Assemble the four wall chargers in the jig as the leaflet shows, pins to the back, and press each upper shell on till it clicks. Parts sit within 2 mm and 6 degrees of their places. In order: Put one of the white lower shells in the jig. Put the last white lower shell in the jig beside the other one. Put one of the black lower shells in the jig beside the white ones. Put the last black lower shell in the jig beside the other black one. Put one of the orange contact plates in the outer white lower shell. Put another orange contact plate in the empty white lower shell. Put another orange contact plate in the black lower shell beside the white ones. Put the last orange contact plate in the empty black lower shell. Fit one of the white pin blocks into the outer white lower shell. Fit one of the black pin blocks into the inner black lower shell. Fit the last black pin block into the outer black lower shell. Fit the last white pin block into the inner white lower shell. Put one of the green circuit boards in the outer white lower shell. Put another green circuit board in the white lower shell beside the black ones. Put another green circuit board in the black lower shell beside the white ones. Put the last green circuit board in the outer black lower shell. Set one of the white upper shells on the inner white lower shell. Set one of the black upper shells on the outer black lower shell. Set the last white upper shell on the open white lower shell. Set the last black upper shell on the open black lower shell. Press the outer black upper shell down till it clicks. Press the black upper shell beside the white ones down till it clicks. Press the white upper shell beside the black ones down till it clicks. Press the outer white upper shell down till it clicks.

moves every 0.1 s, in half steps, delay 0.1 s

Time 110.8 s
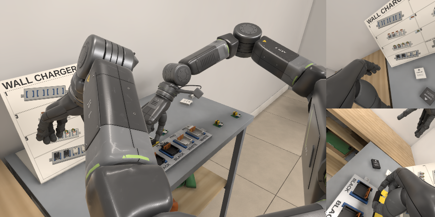C529 R490618400493600493433490426015t515525624i515566625m507545564r490542558l478541553e569552465 L453583355500600500591500458096t515512623i521394624m504394625r487393622l472396602e498557272

hold
hold
R503498500
hold
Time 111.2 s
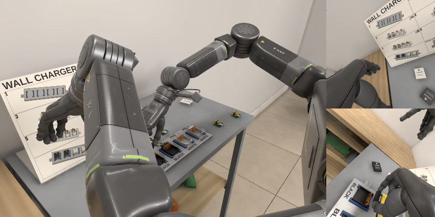C529 R490619399493599493433490426015t515525624i515566625m507545564r490542558l478541553e569552465 L453583355500600500591500458096t515512623i521394624m504394625r487393622l472396602e499557272

hold
R501498502
hold
hold
hold
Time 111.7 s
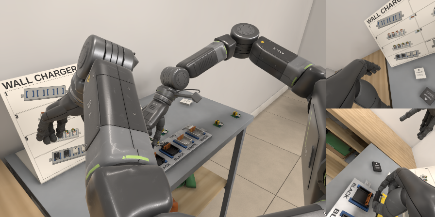C529 R490619399493599493433490426015t515525624i515566625m507545564r490542558l478541553e569552465 L453583355500600500591500458096t515512623i521394624m504394625r487393622l472396602e499557272

R503510500499500498500
R503522500498500497500
R503526500
R501520502
R503514500
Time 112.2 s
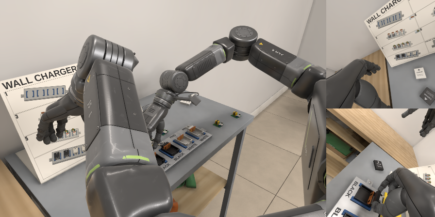C529 R490622399494599492433490426015t515525624i515566625m507545564r490542558l478541553e569555465 L453583355500600500591500458096t515512623i521394624m504394625r487393622l472396602e498557272

R503508500
R504502502
R505500504502502499500
R503500500509502491500
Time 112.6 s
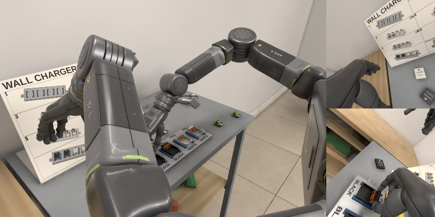C529 R490625399494599492433490426015t515525624i515566625m507545564r490542558l478541553e568556465 L453583355500600500591500458096t515512623i521394624m504394625r487393622l472396602e499557272

R499500496515500487500
R497500495514500488500
R499502496
hold
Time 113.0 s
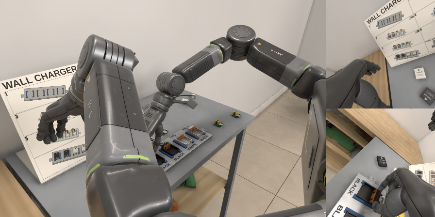C529 R490625399501600499432500426015t515525624i515566625m507545564r490542558l478541553e565553461 L453583355500600500591500458096t515512623i521394624m504394625r487393622l472396602e499557272

R503498500
hold
hold
hold
